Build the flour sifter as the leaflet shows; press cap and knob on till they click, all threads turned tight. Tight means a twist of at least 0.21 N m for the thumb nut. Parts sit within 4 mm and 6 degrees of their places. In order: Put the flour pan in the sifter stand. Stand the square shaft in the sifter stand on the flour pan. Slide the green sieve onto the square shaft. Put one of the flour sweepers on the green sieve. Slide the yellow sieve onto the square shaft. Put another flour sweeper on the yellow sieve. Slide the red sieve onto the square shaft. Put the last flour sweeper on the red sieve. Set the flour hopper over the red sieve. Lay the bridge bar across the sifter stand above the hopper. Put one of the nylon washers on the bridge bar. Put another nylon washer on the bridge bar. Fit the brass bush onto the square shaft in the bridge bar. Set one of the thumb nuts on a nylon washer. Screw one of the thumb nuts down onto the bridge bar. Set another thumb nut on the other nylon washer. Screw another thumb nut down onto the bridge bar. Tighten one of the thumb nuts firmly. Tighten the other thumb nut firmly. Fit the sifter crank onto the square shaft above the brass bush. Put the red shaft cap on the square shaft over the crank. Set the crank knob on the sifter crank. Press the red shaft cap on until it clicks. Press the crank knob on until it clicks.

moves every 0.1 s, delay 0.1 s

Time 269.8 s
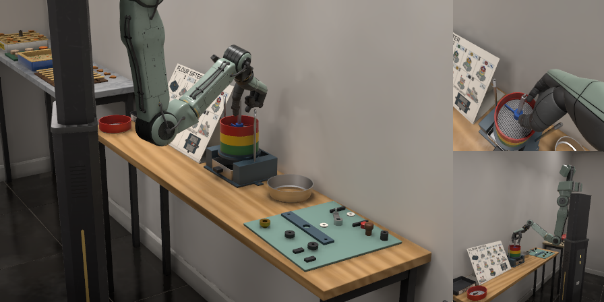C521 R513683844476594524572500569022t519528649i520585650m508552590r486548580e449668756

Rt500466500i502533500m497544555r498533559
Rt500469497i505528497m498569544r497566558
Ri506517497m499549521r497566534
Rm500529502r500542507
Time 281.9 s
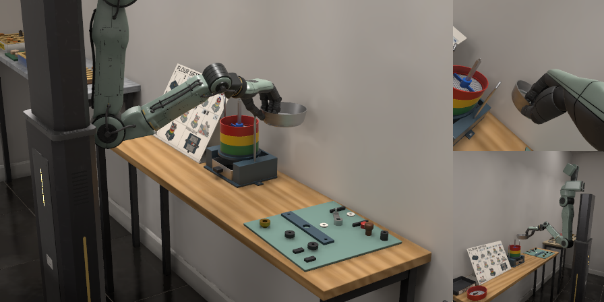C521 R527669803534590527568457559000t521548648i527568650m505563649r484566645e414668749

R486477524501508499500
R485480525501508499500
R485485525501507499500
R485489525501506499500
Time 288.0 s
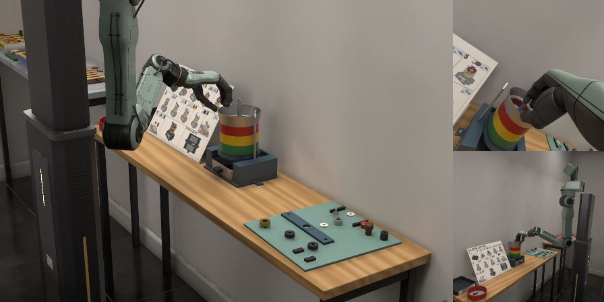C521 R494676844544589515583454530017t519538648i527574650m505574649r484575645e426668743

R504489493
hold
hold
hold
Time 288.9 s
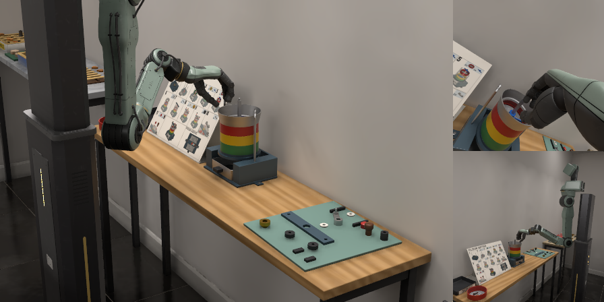C521 R495673842544589515583454530026t519531650i527584652m506568644r484571643e426668743

Rt501458497i494541496m502486452r502476450
Rt500469496i494527495m501495465r502487451
Rt500483496m501499482r501498470
Rm500498492
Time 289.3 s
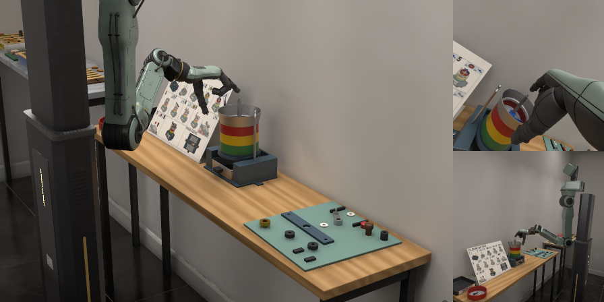C521 R495673842544589515583454530080t519489648i520624649m508552596r487546586e426668743

Rm500500494r500501494
Rr500502496
hold
R502498499t500507502i500498501
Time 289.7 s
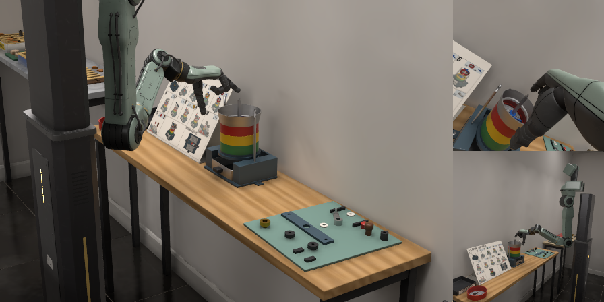C521 R495674842544589515583454530082t519487647i519623649m508552590r487548580e426668743

R510491497500500501500t500511502i500494501
R519485492t500513501i500491501
R526487483500499502500t500512500i500490500
R530493474501498503500t500510500i500490500
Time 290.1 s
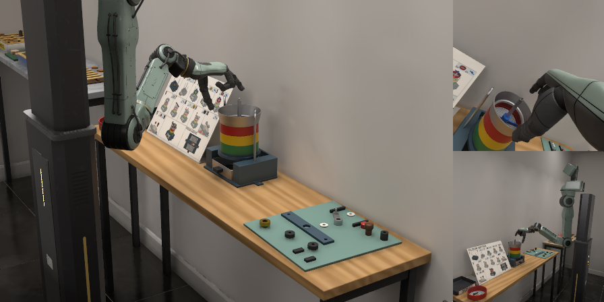C521 R504669837541590516584456531061t519503649i520611650m508552590r487548580e425668744

R529498471501498503500t500509500i500490500
R526501471501498503500t500508497i500490497
R525503472501498503500t500510491i500489491
R524504472501499503500t501510485i501490486
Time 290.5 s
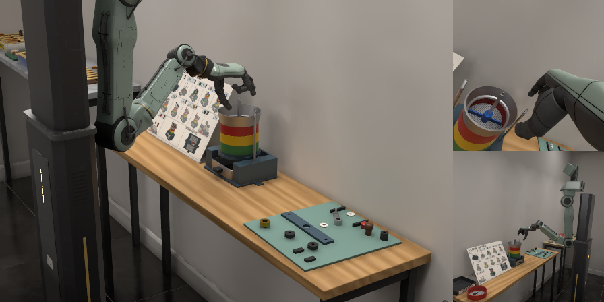C521 R515669824535592519585460534040t520515643i520596644m508552590r487548580e420668742

R523506472501499504500t502508486i502491484
R522508471501498504500t502505489i502491489
R521508471501498504500t501505494i501497495
R520509471501498504500t501506497i501497499
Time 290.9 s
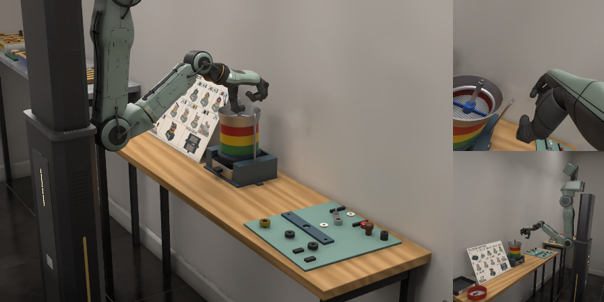C521 R523672813529593521587465536029t522522630i522587631m508552590r487548580e417668745

R520511470501498505500t500507497i500496498m500500499r500500498
R520512469501498505500t500498499i500498499m501500500r500500499
R519513468501498506500t500499500
R520515466501498506500t500499501i500501501r500500501
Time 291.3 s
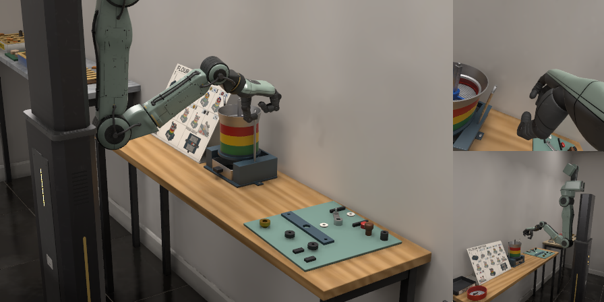C521 R532679798519595525588472538025t522525629i522585630m508552590r487548579e419668750

R522517464501498507500t500502500m499500500
R523518461501497507500m499500500
R525522457501497508500
R526526453501497509500
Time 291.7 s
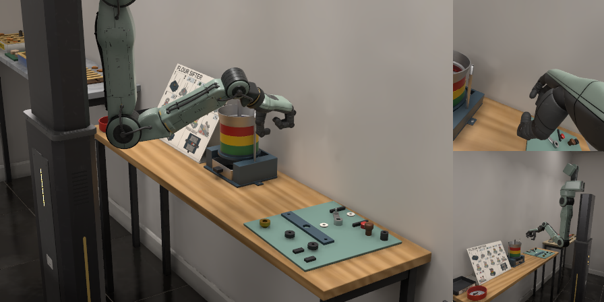C521 R541686782509596528589480542023t522527628i523586630m508552590r487548580e431669752

R527529450501497509500
R526532448501497509500
R523534450501498509500
R521535454501498508500
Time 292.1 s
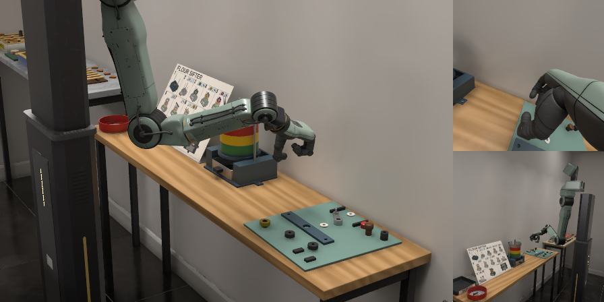C521 R551700760494595531589491545023t522527628i523586630m508552590r487548580e448667747

R517536459500498507500
R513537462499499506500
R509540466499500504500
R505543471500500502500
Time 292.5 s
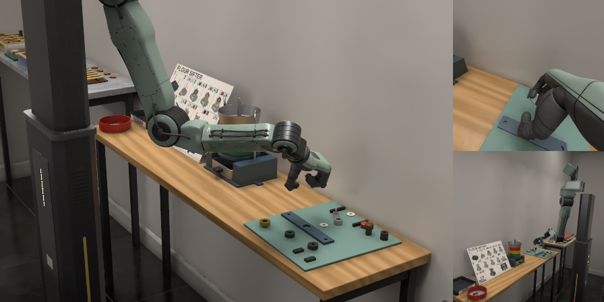C521 R557717743485593532588498548023t522527628i523586630m508552590r487548580e462662739

R501543477499500502500
R499535485
R498524492
R498512497499500499500
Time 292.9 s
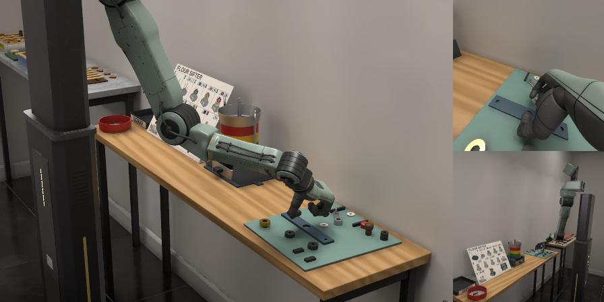C521 R557732736482593532588500548023t522527628i523586630m508552590r487548580e467660734

hold
hold
hold
hold
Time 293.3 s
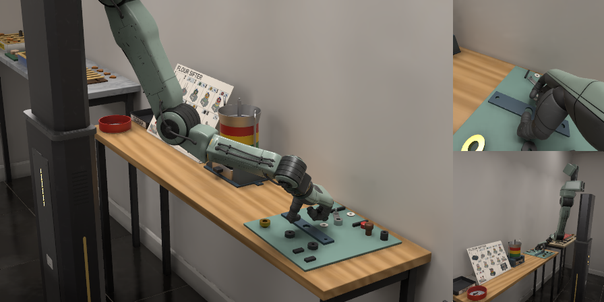C521 R556733736483593531588500548023t522527628i523586630m508552590r487548580e466660734

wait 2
R500509500
R501517500
R501517500
R500513500
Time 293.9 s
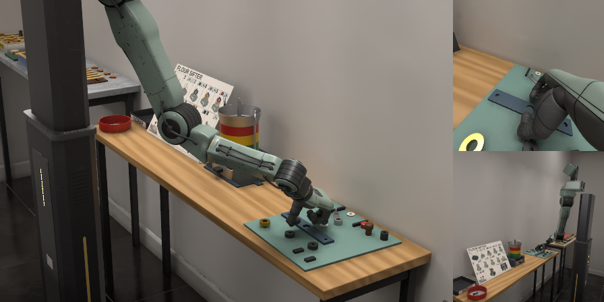C521 R557737736483593531588500548023t522527628i523586630m508552590r487548580e469659733

R500507500
hold
hold
hold
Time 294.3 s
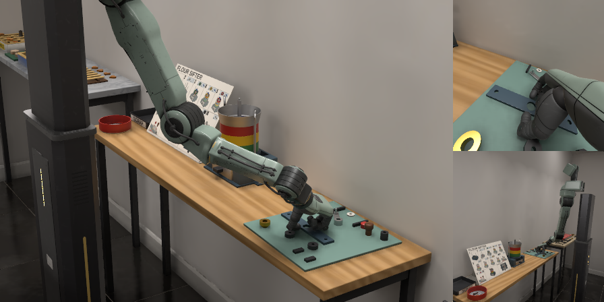C521 R557740736483593531588500548023t522527628i523586630m508552590r487548580e469658733

Rt500501500i500498500
Rt500505500i500495500
hold
Ri500495500
Rt500498500i500499500
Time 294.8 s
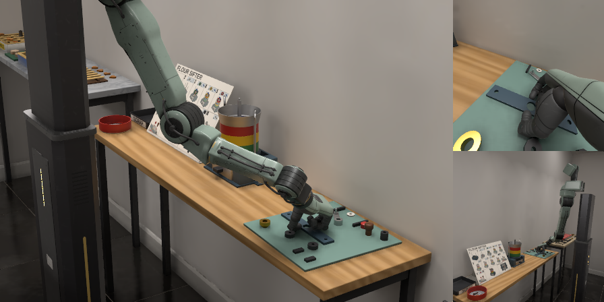C521 R557740736483593531588500548019t522529629i523581631m508552589r487548580e469658733

Rt501503499i501495498m500500498r500500498
Rt501509496i502490495m500500496r500500496
Rt501514495i502486494
Rm500500496r500500496
Rt501516495i502485494m500500496r500500497
Ri503485494r500500497
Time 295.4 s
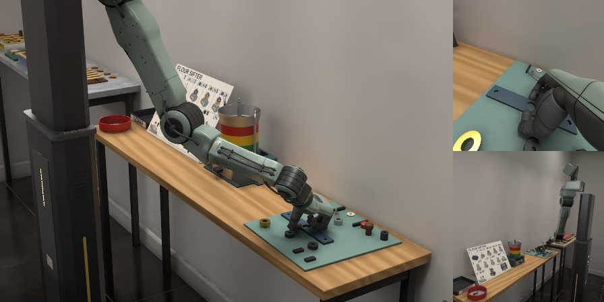C521 R557740736483593531588500548017t522531629i523580630m508552584r487548575e469658733

Rt501511496i502488496m501500496r500500497
Rt500507497i501493497m501500496r500501497
R499500501t500508497i501491497r500501497
R499496501t500509496i501490496m500500497r500501497
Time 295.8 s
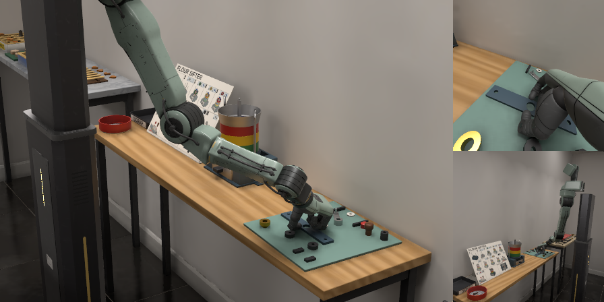C521 R557740736483593531588500548017t523531629i523580631m508553579r487549571e469658733

R500491500m500501497
R501488500r499501498
R500488500m500501498r499502499
R500488500t501510496
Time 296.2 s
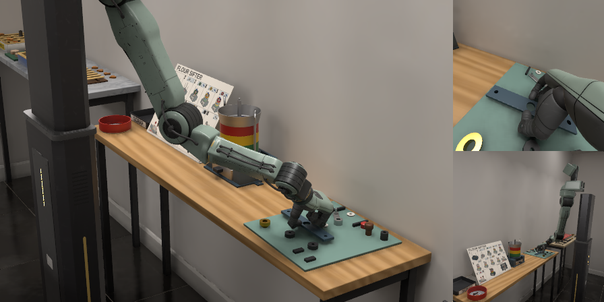C521 R557736736483593531588500548017t522531629i523580631m509553576r486550568e467659734

R500489500t501512496i502488495r500501499
R500493500t501513495i503487494
Rt501515494i503485493
hold
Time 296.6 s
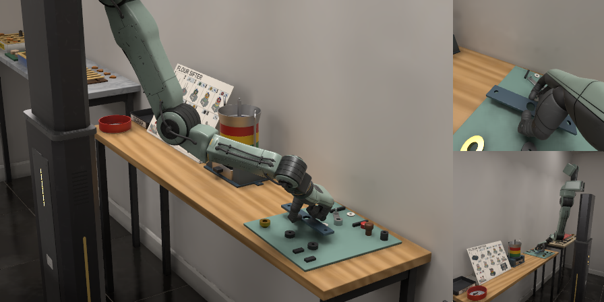C521 R557733736483593531588500548017t522531629i524580631m508554575r486552567e466660734

Rt501517493i502484493
hold
hold
hold
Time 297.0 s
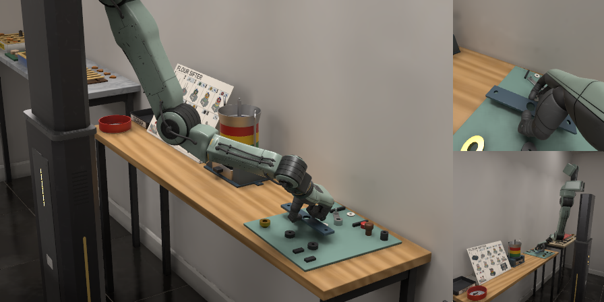C521 R557733736483593531588500548017t522531629i523580631m508554575r486552567e467660734

R499490501
R499480503
R498472506
R495467510
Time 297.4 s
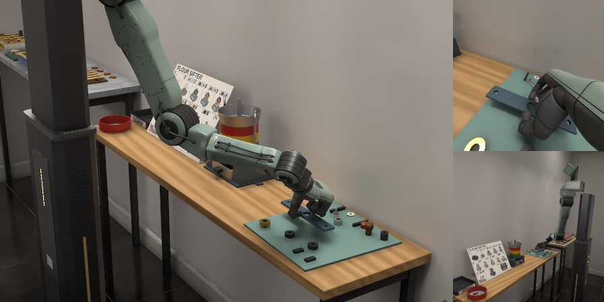C521 R557727736483594531588500548017t522531629i523580631m508554575r486552567e464661736

R492463517
R489462523
R487463528
R486466530501499501500
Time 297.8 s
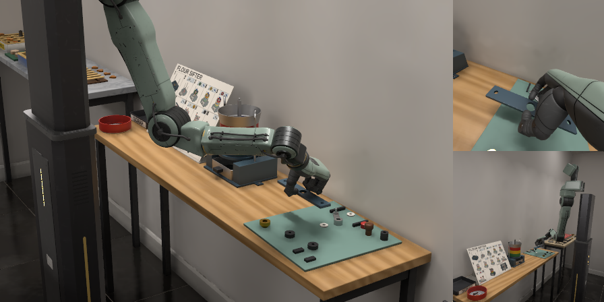C521 R553711745484594531588500548017t522531629i523580631m508554575r486552567e457664741

R484469533
R483471534
R482473535501499500500
R481475536
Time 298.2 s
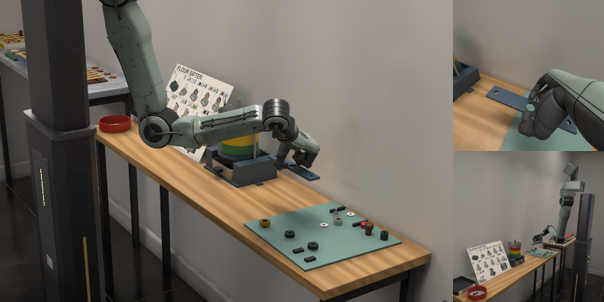C521 R546697759483594531588500548017t522531629i523580631m508554575r486552567e450666746

R480477536501499501500
R479478536
R479479537501499500500
R479480538500498500500
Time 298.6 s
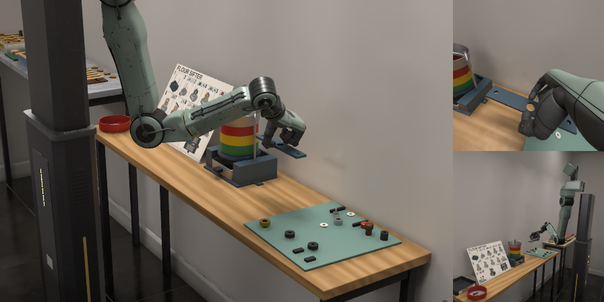C521 R537687775483594531587500549017t522531629i523580631m508554575r486552567e443668751

R478481538
R478482538
R478483539
R479484540501499500500
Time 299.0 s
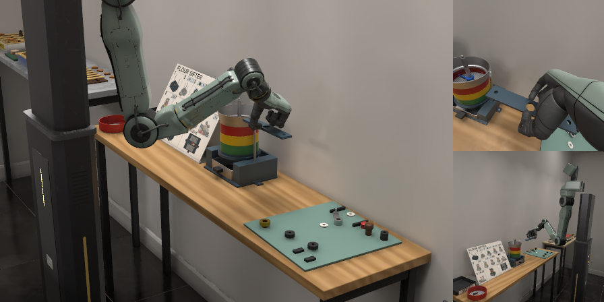C521 R527679792482594530586500550017t522531629i523580631m508554575r486552567e438668753

R479485540
R480486540
R481487541501499500500
R482488542
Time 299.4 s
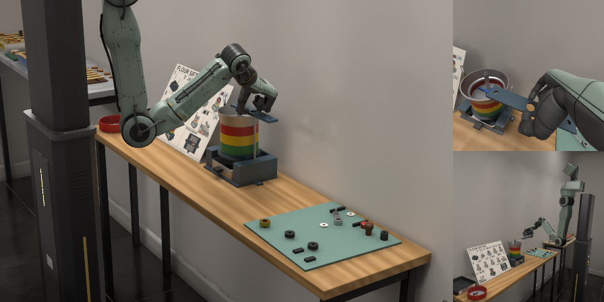C521 R518673810482594530586500551017t522531629i523580631m508554575r486552567e436668755

R484489544
R485490545
R488492545
R492494545501499501500
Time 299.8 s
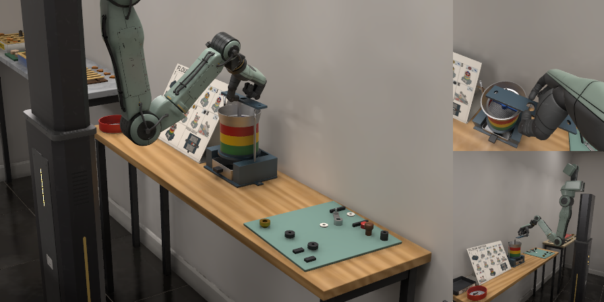C521 R511669830482594530586500552017t522531629i523580631m508554575r486552567e439668759

R496498542
R499502535
R501508523
R501514511
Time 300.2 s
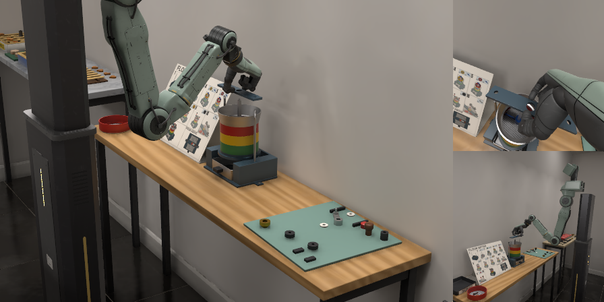C521 R510669847481593530585500552017t522531629i523580631m508554575r486552567e444667765

R501516503
R500514500
R500508499
hold
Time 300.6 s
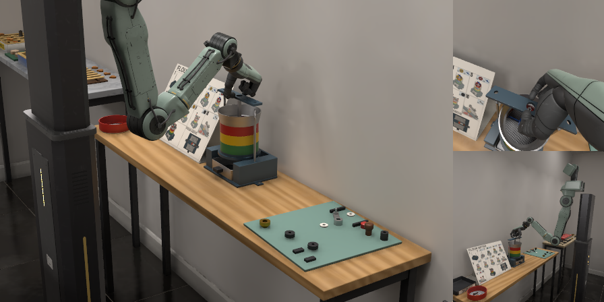C521 R510675849481593530585500552017t522531629i523580631m508554575r486552567e441667764

hold
hold
hold
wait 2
R500503500500500499500
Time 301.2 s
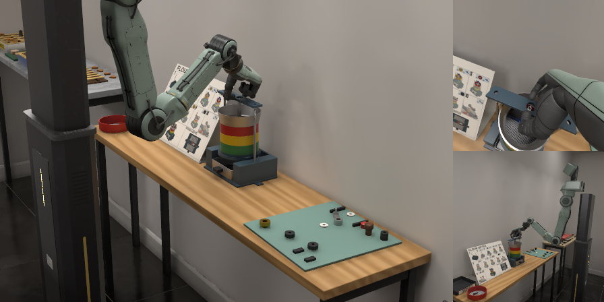C521 R510675849481593531585500552017t522531629i523580631m508554575r486552567e441667763

R500507500
R500509500
R500508499
R500505499
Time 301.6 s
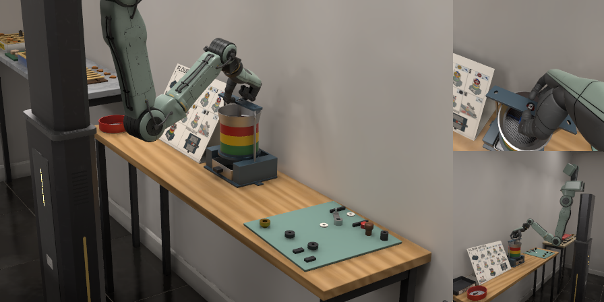C521 R510679849482593531585499552017t522531629i523580631m508554575r486552567e440668762

hold
hold
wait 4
R500506500
R500512500
